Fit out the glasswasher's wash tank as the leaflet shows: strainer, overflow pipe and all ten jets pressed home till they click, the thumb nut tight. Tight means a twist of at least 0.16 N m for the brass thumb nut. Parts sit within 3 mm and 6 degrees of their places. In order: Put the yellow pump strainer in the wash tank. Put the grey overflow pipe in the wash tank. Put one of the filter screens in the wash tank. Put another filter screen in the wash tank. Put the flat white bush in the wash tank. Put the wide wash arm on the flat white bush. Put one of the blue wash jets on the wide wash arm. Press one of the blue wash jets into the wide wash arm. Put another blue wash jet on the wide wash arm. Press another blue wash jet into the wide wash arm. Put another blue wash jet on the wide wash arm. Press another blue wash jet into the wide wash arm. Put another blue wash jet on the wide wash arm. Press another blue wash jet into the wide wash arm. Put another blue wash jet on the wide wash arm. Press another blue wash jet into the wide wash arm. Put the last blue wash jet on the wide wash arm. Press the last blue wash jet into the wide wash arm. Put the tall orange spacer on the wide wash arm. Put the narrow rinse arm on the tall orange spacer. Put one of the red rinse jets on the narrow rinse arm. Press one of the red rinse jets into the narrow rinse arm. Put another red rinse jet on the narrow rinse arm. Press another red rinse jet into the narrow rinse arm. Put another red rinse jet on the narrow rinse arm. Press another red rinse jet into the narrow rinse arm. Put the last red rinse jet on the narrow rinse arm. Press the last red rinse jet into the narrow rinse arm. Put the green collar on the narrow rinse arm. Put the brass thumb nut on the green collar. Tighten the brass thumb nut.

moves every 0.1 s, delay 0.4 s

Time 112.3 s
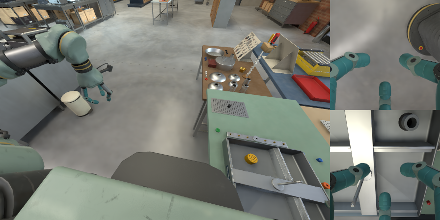C551 R641615249500600500434500425048t500469647i528516647m472516646e634542180 L427594346500600500598500481046t500531647i527484647m473485647e375543299

R499499499
B500501497
B501503489
B501506477
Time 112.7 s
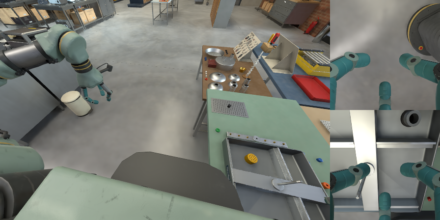C551 R641614249500600500434500425048t500469647i528516647m472516646e635542180 L427594346500600500598500481046t500531647i527484647m473485647e375543299

B502508465
B503511454
B504514444
B504516435
B505518427
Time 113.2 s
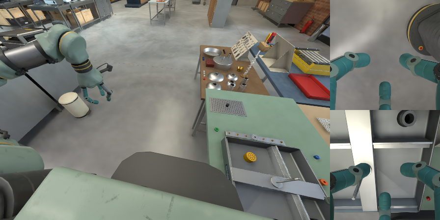C551 R641614249500600500434500425048t500469647i528516647m472516646e633542179 L427594346500600500598500481046t500531647i527484647m473485647e375543301

B505519421
B506520417
B506520414
B506521413
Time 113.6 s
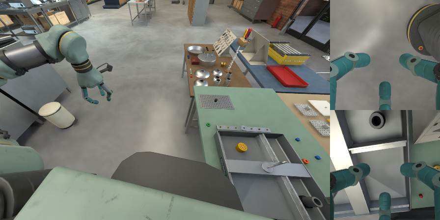C551 R641614249500600500434500425048t500469647i528516647m472516646e635542180 L427594346500600500598500481046t500531647i527484647m473485647e375543299

B506521414
B506520418
B506519422
B505518428
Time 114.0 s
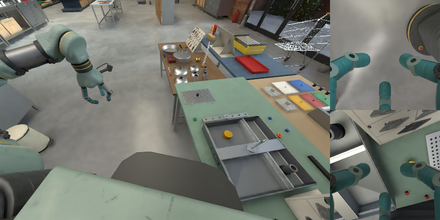C551 R641614249500600500434500425048t500469647i528516647m472516646e632542177 L427594346500600500598500481046t500531647i527484647m473485647e376543304

B504516436
B503513445
B503510455
B502508466
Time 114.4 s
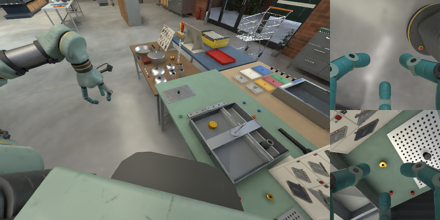C551 R641614249500600500434500425048t500469647i528516647m472516646e633542177 L427594346500600500598500481046t500531647i527484647m473485647e376543303

B501505479
B500503490
B502501490
B504501480
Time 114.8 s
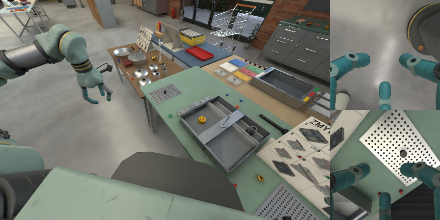C551 R641614249500600500434500425048t500469647i528516647m472516646e634542179 L427594346500600500598500481046t500531647i527484647m473485647e376543300

B507501463
B510502449
B513503436
B514503428
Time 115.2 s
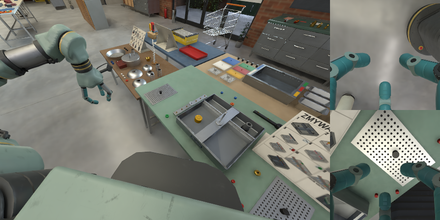C551 R641614249500600500434500425048t500469647i528516647m472516646e634542180 L427594346500600500598500481046t500531647i527484647m473485647e376543301

B515503423
B515503422
B515503424
B514502430
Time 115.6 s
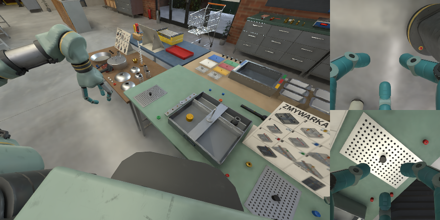C551 R641614250500600500434500425048t500469647i528516647m472516646e633542178 L427594347500600500598500481046t500531647i527484647m473485647e377543304

B512502440
B509502452
B506502467
B503501483
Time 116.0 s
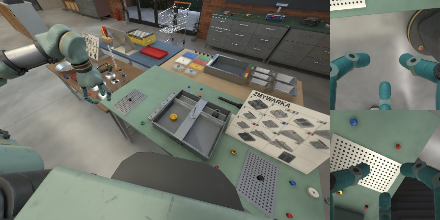C551 R641614249500600500434500425048t500469647i528516647m472516646e634542178 L427594346500600500598500481046t500531647i527484647m473485647e377543302

hold
hold
hold
hold
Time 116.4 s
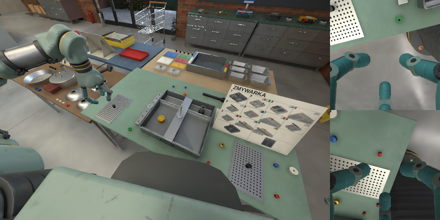C551 R641614249500600500434500425048t500469647i528516647m472516646e634542179 L427594346500600500598500481046t500531647i527484647m473485647e375543299

hold
R495505506
R489511513
R481522524
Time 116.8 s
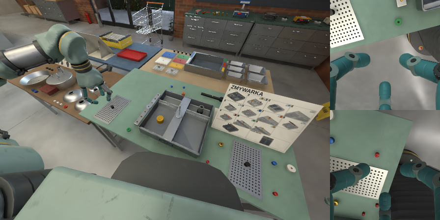C551 R641614249500600500434500425048t500469647i528516647m472516646e635542181 L427594346500600500598500481046t500531647i527484647m473485647e375543299

R475530534t500504500i496498500m503498500
R469538542500499500500t500505500
R465542548i496498500m504498500
R463545550t500502499i498499499
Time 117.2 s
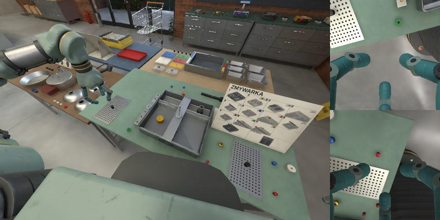C551 R639616251500600500433500425048t500469647i528516647m472516646e637543183 L427594346500600500598500481046t500531647i527484647m473485647e375543299

R461545551t500507497i491495496m509495497
R462544550t500502500i498499500m501499500
R464542547t500505499i494496498m505497498
R468538542501499500500t500496502i503502502m497502502
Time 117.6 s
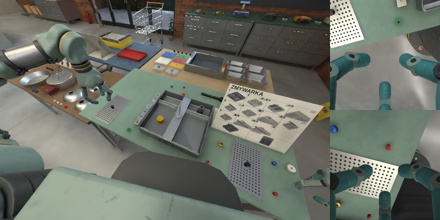C551 R629629266500600499434499425039t500473647i524514646m476514646e644549200 L427594346500600500598500481046t500531647i527484647m473485647e375543299

R473532535
R479524527t500496501
R485517519i502501501
R491509511
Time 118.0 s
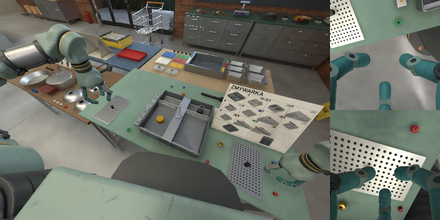C551 R618642281500600499434499425029t500477645i519511645m480511645e648558222 L427594346500600500598500481046t500531647i527484647m473485647e375543299

R495504505
hold
hold
hold
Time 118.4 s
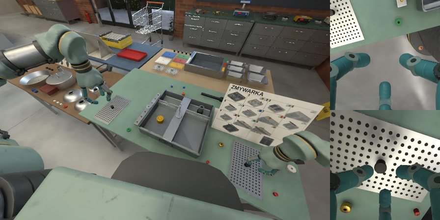C551 R613649287500600500435500424036t500474647i522513646m477513647e647564232 L427594346500600500598500481046t500531647i527484647m473485647e375543298

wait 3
R500499498
hold
hold
R501504499
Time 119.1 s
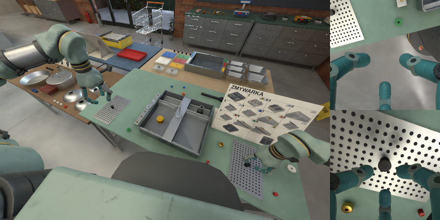C551 R612650288500600500435500424037t500473647i523513647m477513647e647564233 L427594346500600500598500481046t500531647i527484647m473485647e375543298

R501509499
R501518499
R501523499
R500524499e498507511
R500522499e498507510
R500516500
R500512500t500504500i496498500m504498500
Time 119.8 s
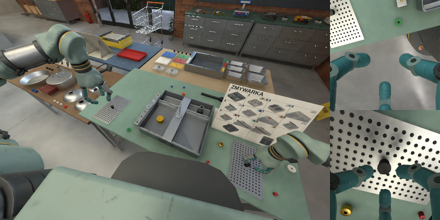C551 R613653288500600500435500424037t500473647i523513647m477513647e647566234 L427594346500600500598500481046t500531647i527484647m473485647e375543298

R500508499t500505500m504497500
R500505499t500505500i496497500m505497500
Rt500505500i496497500m505497500
Rt500505500i496497500m505497500
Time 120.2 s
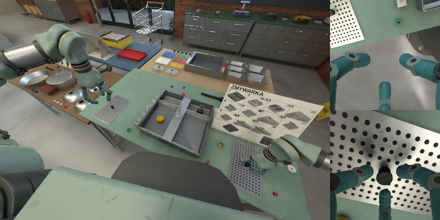C551 R613660288500600500435500424037t500474647i523513647m477513647e646567236 L427594346500600500598500481046t500531647i527484647m473485647e375543298

Rt500505500i495498500m505497500
Rt500505500i495498500m505497500
Rt500505500i495498500m501500500
Rt500499500i495497500
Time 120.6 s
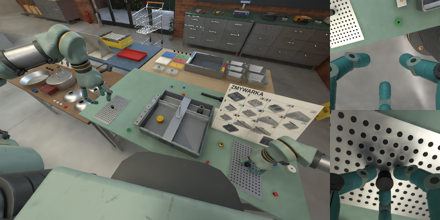C551 R613662288500600500435500424024t500480647i518510647m483510647e646568236 L427594346500600500598500481046t500531647i527484647m473485647e375543298

Rt500511494i487492492m515491491
Rt500519489i477486483m526485482
Rt500522488i475485481m528484481
Ri476486482
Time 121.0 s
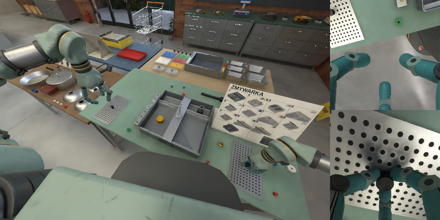C551 R613661288500600500435500424017t500483647i513508648m485509647e646568236 L427594346500600500598500481046t500531647i527484647m473485647e375543298

R499498499t500520489m526484482
Rm525484482
R499493499
R498484500
R491472505
R480462512
R467456521t500522488i475486481m527483481
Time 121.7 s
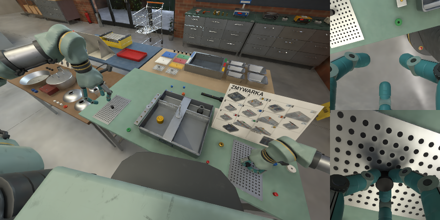C551 R613661288500600500435500424014t500485646i512507646m487508646e646568236 L427594346500600500598500481046t500531647i527484647m473485647e375543298

R455457529t500524485i472484477m530482477
R446461535500499500500t500527483i469482474m532480473
R440468539t500528482i468481472m534479471
R437474541e475505574
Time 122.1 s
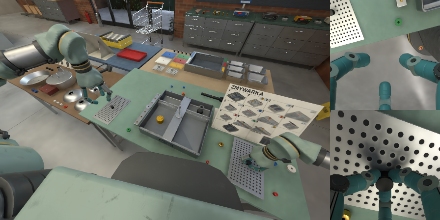C551 R609653291500600500435500424013t500485646i512507646m487508646e646566238 L427594346500600500598500481046t500531647i527484647m473485647e375543299

R436477542500499500500
R436479542
R436480542500499500500
R435481542500499500500
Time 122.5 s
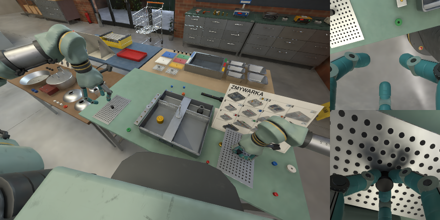C551 R590642304500600500435500424013t500485646i512507646m487507646e642568255 L427594346500600500598500481046t500531647i527484647m473485647e375543298

R435481542
R436484541500499500500
R438488540
R444496536
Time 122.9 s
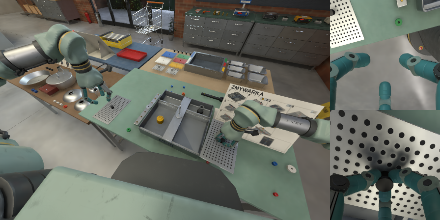C551 R570637317500600500436500423013t500485646i512507646m487507646e631568277 L427594345500600500598500481046t500531647i527484647m473485647e375543298

R452506530501499501500
R464512522
R475514515501499501500
R486511509
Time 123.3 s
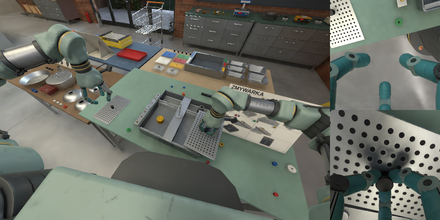C551 R552634329500600499437500423013t500485646i512507646m487507646e616569294 L427594345500600500598500481046t500531647i527484647m473485647e375543298

R493506504
hold
hold
hold
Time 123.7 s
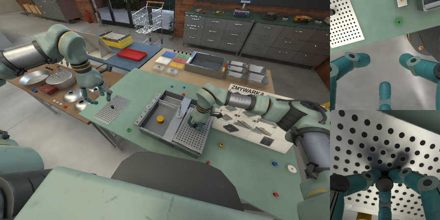C551 R544638334500600500437500422013t500485646i512507646m487507646e606572300 L427594345500600500598500481046t500531647i527484647m473485647e375543298

hold
R501506502500498501500
R501513505501497501500
R501517506
R501517504501498501500
R501514501
